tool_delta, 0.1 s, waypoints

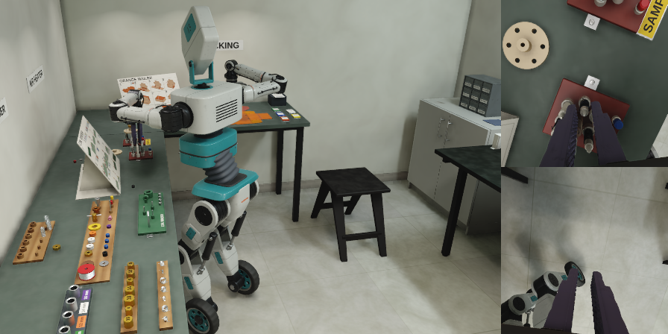R -99 717 2504, 2 100 -8, 97 0 23, 19. L -603 823 2260, -5 100 6, 73 0 68, 20. Base. Camera 899, 0 39 92, 100 -1 0

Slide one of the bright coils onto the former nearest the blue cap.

R500500500500500500500 L502499477500500500500 B500500500
